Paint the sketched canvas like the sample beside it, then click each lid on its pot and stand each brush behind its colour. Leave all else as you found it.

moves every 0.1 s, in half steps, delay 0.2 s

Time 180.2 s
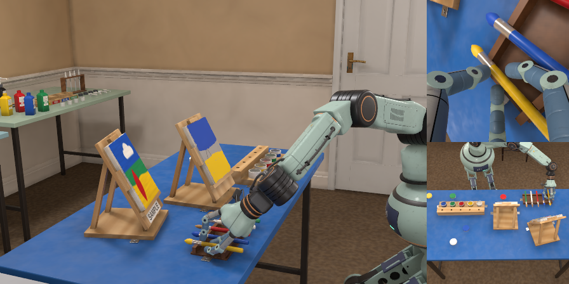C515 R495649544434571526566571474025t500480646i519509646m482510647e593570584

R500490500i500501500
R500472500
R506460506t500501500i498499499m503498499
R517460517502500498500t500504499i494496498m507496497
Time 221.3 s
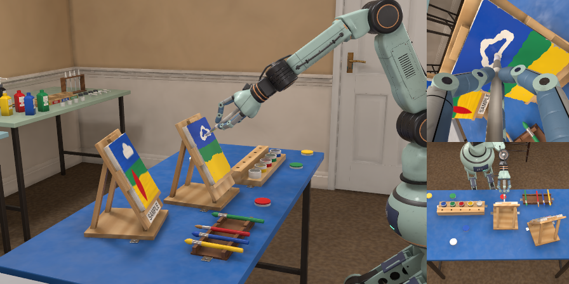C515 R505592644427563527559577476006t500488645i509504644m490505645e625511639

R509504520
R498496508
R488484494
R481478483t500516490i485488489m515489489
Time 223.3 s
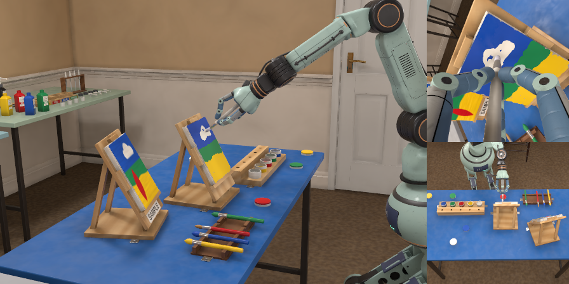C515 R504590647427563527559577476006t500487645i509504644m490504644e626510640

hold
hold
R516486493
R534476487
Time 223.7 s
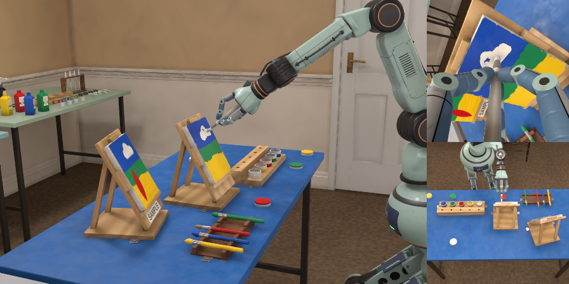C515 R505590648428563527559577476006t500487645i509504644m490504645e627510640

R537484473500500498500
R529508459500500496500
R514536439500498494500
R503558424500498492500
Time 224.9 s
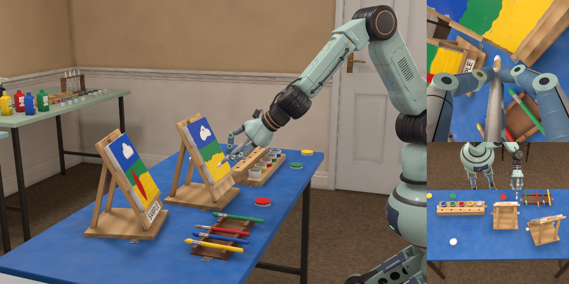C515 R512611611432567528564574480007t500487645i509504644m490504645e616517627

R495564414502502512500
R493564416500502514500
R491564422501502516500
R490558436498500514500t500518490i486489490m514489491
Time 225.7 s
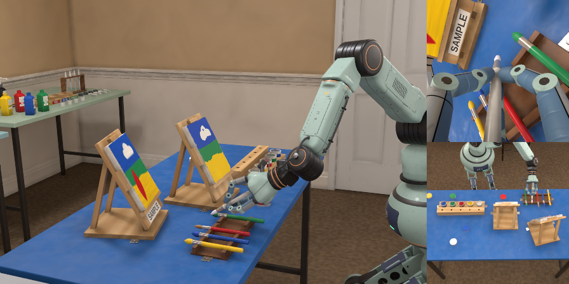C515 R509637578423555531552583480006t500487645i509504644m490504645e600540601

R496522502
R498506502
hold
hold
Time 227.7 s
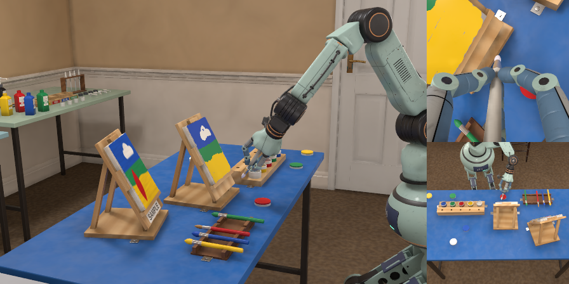C515 R529623636460581543580553474006t500488645i509504644m490504645e616516632

R522488607486506486500t500517490i488490492m511490492
R522498609486504486500
R522512601484502489500
R519526591486502490500i488489491
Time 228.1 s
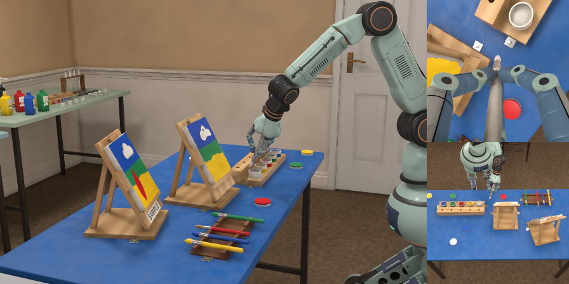C515 R535619658472589536584541465006t500488645i509504644m490504645e622512641

R510540558492502494500
R501550528
R496542510500500500500
R496526506
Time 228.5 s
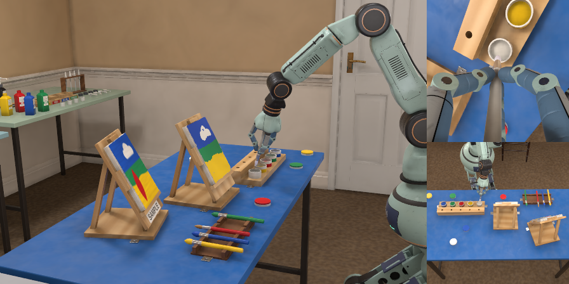C515 R539625677479594527586531459006t500488645i509504645m490504645e620514647

R498514504
hold
Rt500519488i485488489m514488490
Rt500521486i483487486m517487487
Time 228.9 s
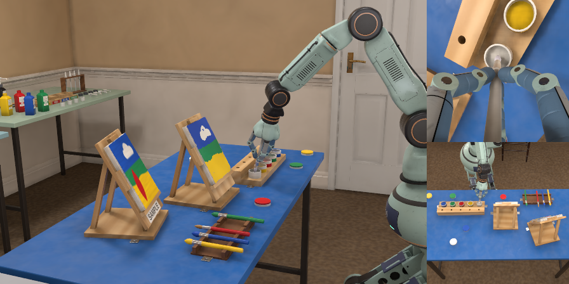C515 R538631678478594527586531459006t500488645i509504645m490504645e616516648

R502498500t500523485i480486484m520485485
R504476496
R504452490502500502500t500521487i483487488m517487488
R495438476508498510500t500517490i489490492m511490492
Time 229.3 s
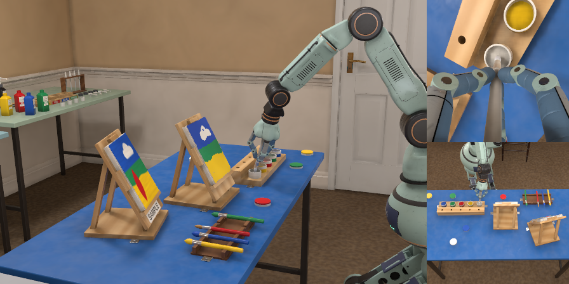C515 R538630678479594527586531459006t500488645i509504644m490504645e617515648

R487438464517496517500
R476436455519494523500i488490491
R470436451517494529500
R466436447513492534500
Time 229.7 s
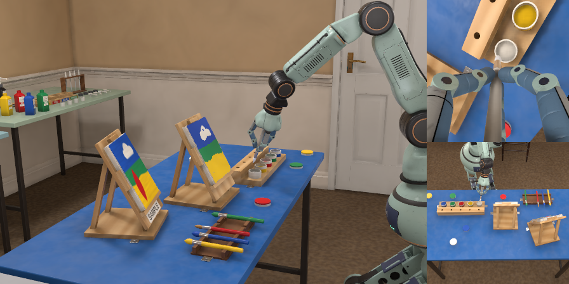C515 R537619674472590532584539463006t500488645i509504645m490504645e624511645

R466434443509490534500
R466434441505490534500
R466432441501488536500m512489492
R466436443497488534500t500518489i487489490m514489490
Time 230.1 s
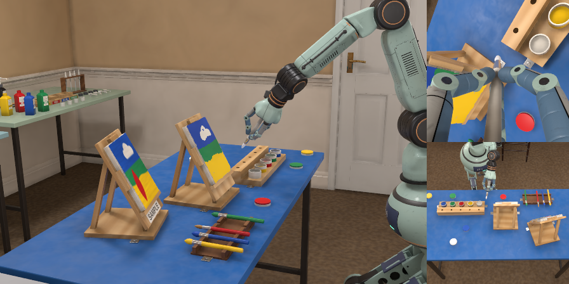C515 R530605663450578539574561473006t500488645i509504645m490504645e633508642

R464442449495488532500t500520487i484487488m516487488
R457464467497490524500t500519488i486488489m515488489
R452490488496494514500t500520487i484488488m516487488
R450510506498498508500t500522486i481486486m519486486
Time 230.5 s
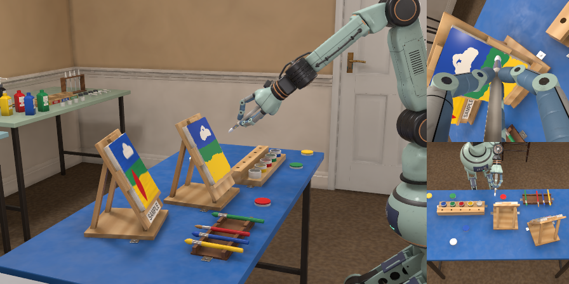C515 R521590651430563533559578478006t500488645i509504645m490504645e639506641

R455520516t500517490i488490492m512490492
R467518515t500518489i487489490m513489490
R478512509t500517490i488490491m512490491
R490506504
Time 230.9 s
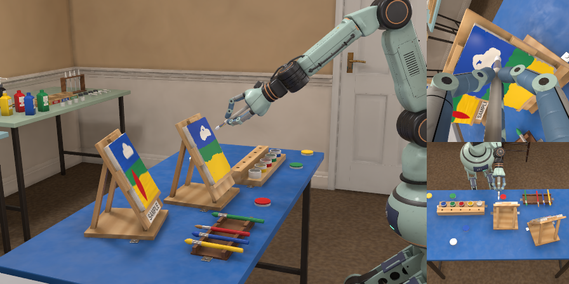C515 R511591650425558531554582478006t500488645i509504645m490504645e631508640

hold
Rt500518489i487489490m514489490
Rt500517490i488490491m512489492
R498498500
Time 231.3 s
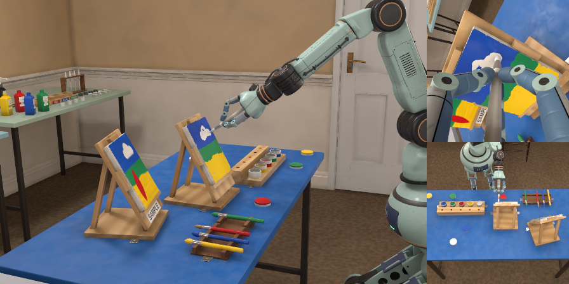C515 R508592652424558531553582478006t500488645i509504645m490504645e628509640

R492490500
R486480496
R484482487t500517489i487489490m514489490
R483488477t500517490i488490491m513490491
R481486477
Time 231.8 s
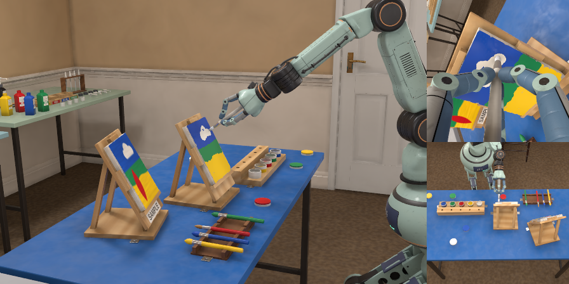C515 R507590651424558531553582478006t500488645i509504645m490504645e628509640

R481480483
R483484481t500517489i486489490m514489490
R485494472t500516490i488490491m512489491
R491506470
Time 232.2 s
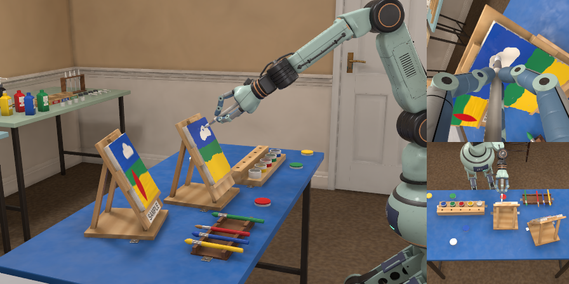C515 R503587647425558531554582478006t500488645i509504645m490505645e626510639

R499516476
R506518488
R508514504
R507504518
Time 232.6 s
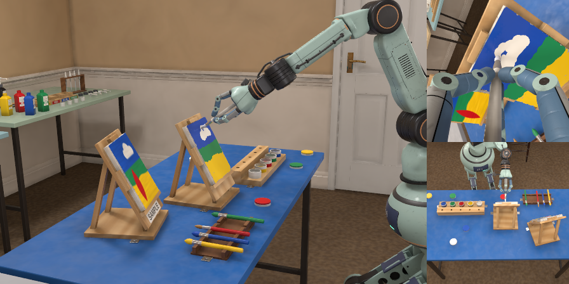C515 R501587641424558531553582478006t500488645i509504644m490504645e624511638

R505494524
R505496520
R506506508i488490492
R504514494m513490492
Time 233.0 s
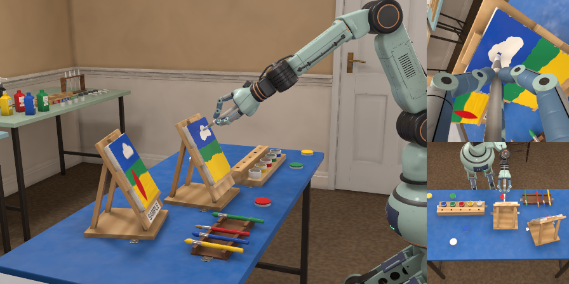C515 R503588644424558531553582478006t500488645i509504644m490504645e625511638

R501516484t500517490
R508522488
R512524500
R512516514
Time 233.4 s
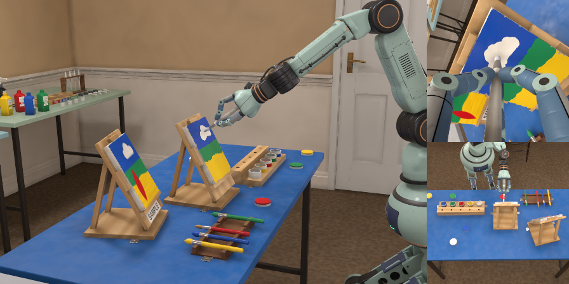C515 R504590643424558531553582478006t500488645i509504645m490504645e625511638

R511506522
R509502528
R509500528
R505500518t500518489i487489490m514489490
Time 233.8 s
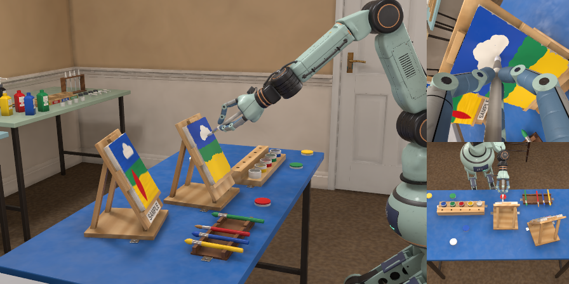C515 R506594645424558531553582478006t500488645i509504645m490504645e626511639

Rt500517490i488490491m513490491
Rt500518489i487489490m514489490
Rt500517490i488490491m513490491
R502498500t500520488i484488488m517488488
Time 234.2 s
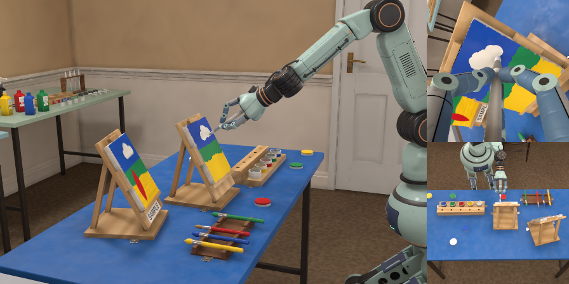C515 R508593649424558531553582478006t500488645i509504644m490504645e627510640

R518490493t500522486i482486486m519487486
R533484485t500520487i483487487m518487487
R539490471500498498500t500516490i488490492m513490491
R533506457500498496500
R520532441500498494500
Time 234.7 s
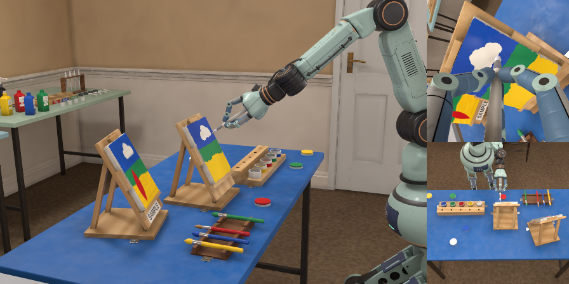C515 R511592647424558531553582478006t500488645i509504644m490504645e631508640

R508556428500496492500
R501568420500496492500
R501566420500498492500
R501564418502498494500
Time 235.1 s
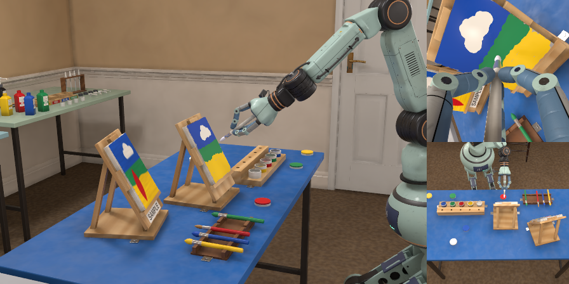C515 R516598635426561529557580479006t500488645i509504645m490504645e630509637

R497564416
R495562416502498498500
R493562414502498500500
R489558414502498504500
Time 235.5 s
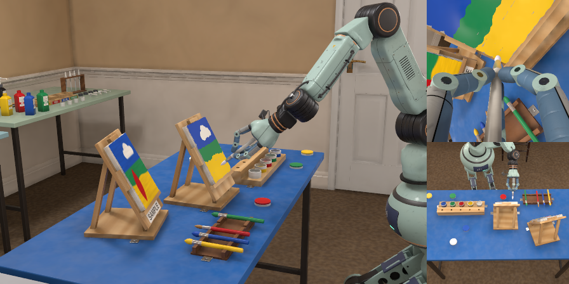C515 R516612617428563529560577481006t500488645i509504645m490504645e618515629

R487556414500500506500
R485554410500502508500
R483550413500502510500
R483548417498502512500
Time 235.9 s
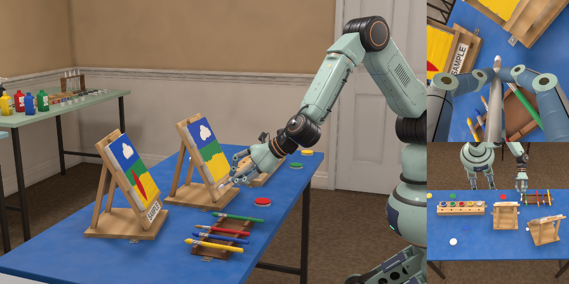C515 R514625599427562530559579482006t500488645i509504645m490504645e608524617

R481544427496502512500
R484540453496502508500
R489538476498500504500
R490536494
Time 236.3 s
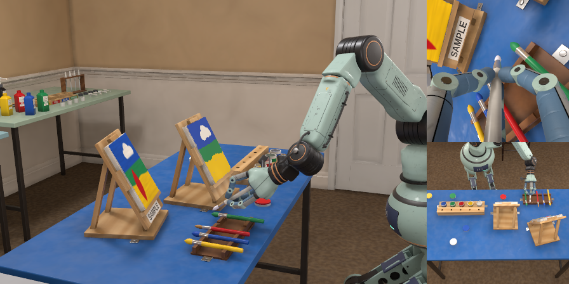C515 R510635581423556532552583480006t500488645i509504645m490504645e601537603

R490532500
R494520502
hold
hold
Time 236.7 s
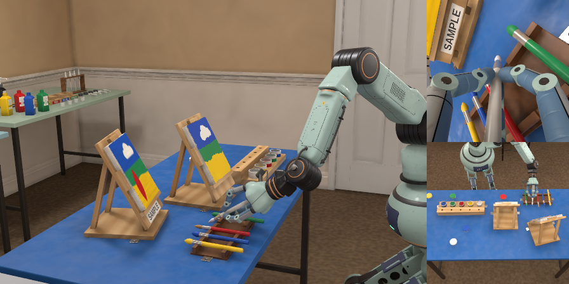C515 R507643578422555531551584480006t500488645i509504645m490504645e597545599

hold
R500504500498500498500t500512493i493493495m508493495
R502508500498500494500t500509495i496496497m504496497
R502508500498500492500t500506497i499497499m502498499
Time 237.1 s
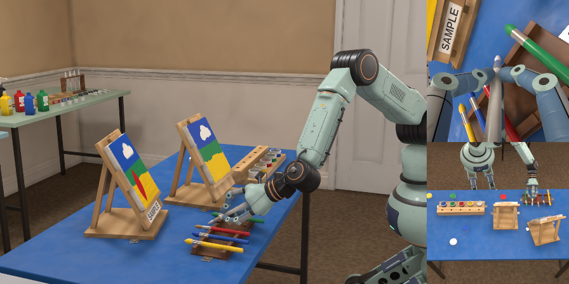C515 R507644578422555531551584480006t500488645i509504645m490504645e597545599

R500506500496500492500t500504498i499499499m501499499
R500506500496500490500t500503499i500499500m501499500
R500508500496500490500t500502499i500501500m501499499
R500508500496500490500t500501500
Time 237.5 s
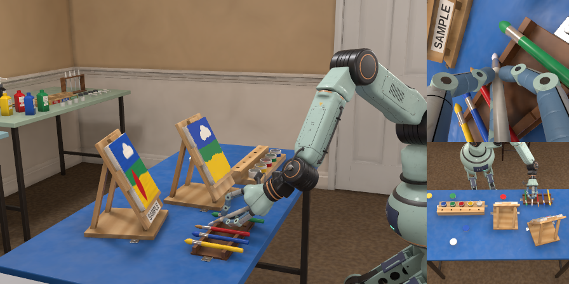C515 R508646578426560530555580477009t500488645i511504645m488506646e596544600

R500506500498500490500i499501500
R500506500498500490500
R502506500496500492500m502499499
R502506500496500492500i499500500m501500500
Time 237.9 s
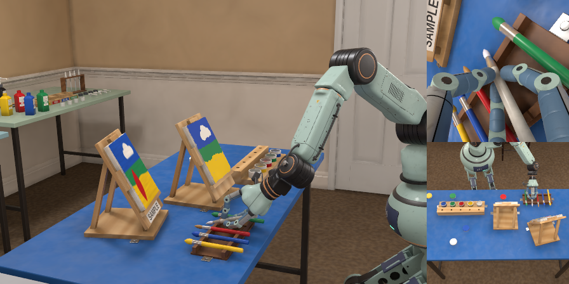C515 R508647578431567528562575475010t500488645i512506646m487506646e596544601

R500506500496498492500t500499500i501500500m499501500
Rt500496500i503501499m497502500
R500502500500500498500t500494500i504502499m496503499
Rt500492501i506504500m494504500
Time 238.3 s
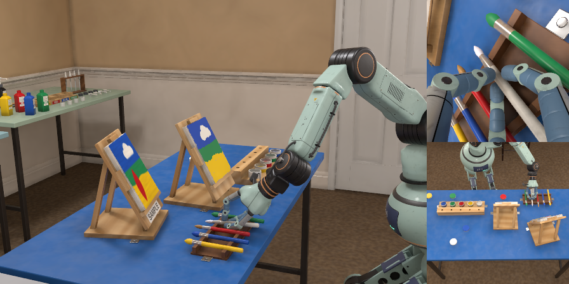C515 R508649578434570526565571474012t500488645i513506646m486507646e596544602

Rt500493502i505504501
Rm496503501
Ri502502501m496503502
R500498498t500499500i502502501m496504502
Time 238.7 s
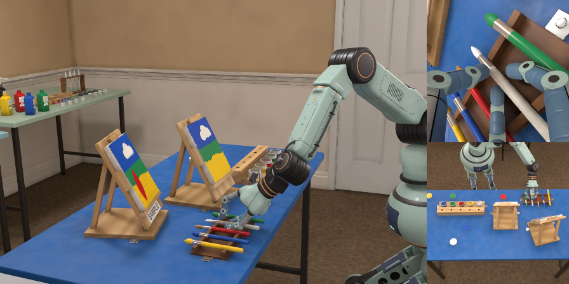C515 R508649578434571526566571474024t500479646i518509646m483509645e596544602

R502484498t500499500m495504502
R502466498t500502500i499500500m498501501
R505462484t500504499i495497498m504497498
R511466466t500507498i491495496m510494496
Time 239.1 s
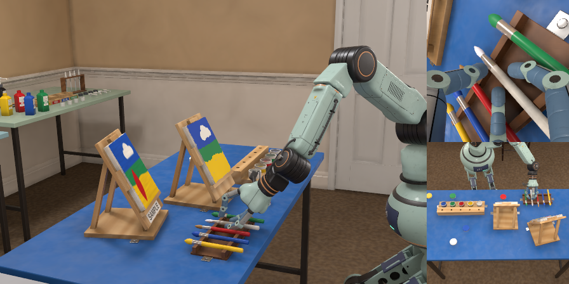C515 R508646578434571526566571474029t500478646i519511647m480512647e596543603

R512476452t500501500i498499499m502499499
R512488448i502501501m499500501
R507496464
R501498484500498500500
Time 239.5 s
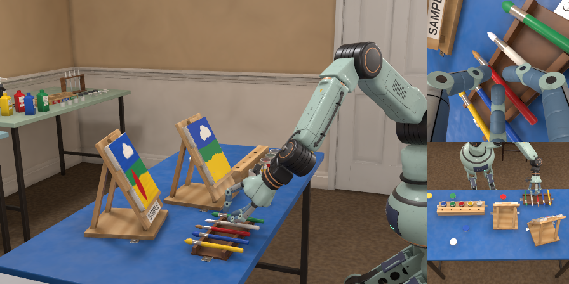C515 R510640570434571526566571474018t500482646i514508645m485509645e599540601

hold
hold
R484514501
R468528501500502500500
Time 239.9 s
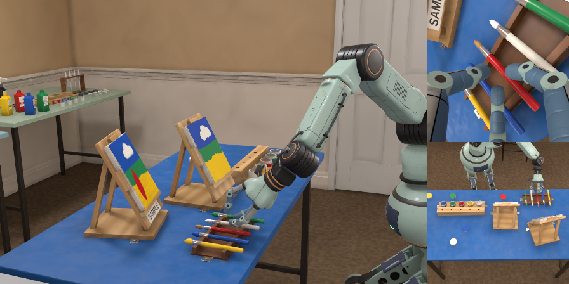C515 R511640566434571525566571474023t500481646i517510646m483509646e600541599

R466532501
R474528499
R484526501
R490526502
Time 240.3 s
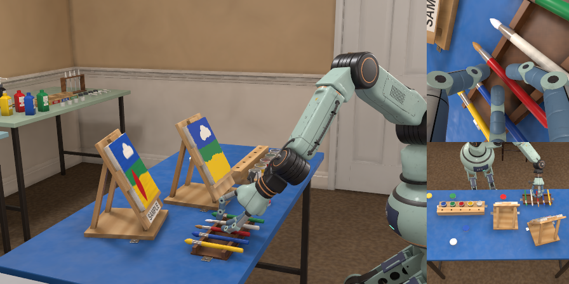C515 R505645566434571526566571474023t500481646i517510646m483509646e597546597

R496516502
hold
hold
Rt500504500i497498500m503499500
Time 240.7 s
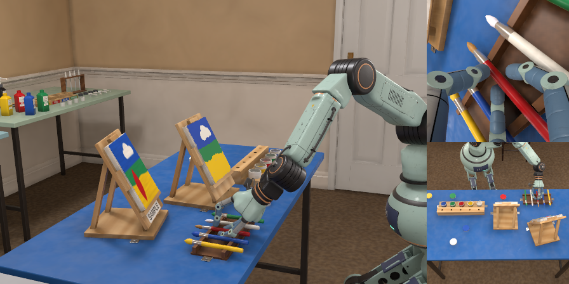C515 R503649567434571526566571474022t500481646i517510646m484509646e594550597

hold
Rt500504500i496498500m504499500
Rt500504500i496498500m503498500
Rt500502499i498499499m502499499
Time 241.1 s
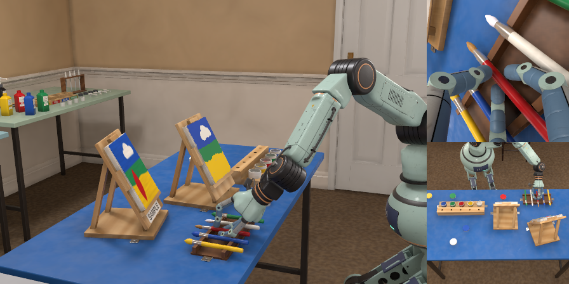C515 R503649567434571526566571474017t500484646i515508646m486508646e594550597

Rt500502498i497499498m503498498
R500498500t500504498i496498498m504498498
R500488500
R500474500t500502500
R500468500m504498499
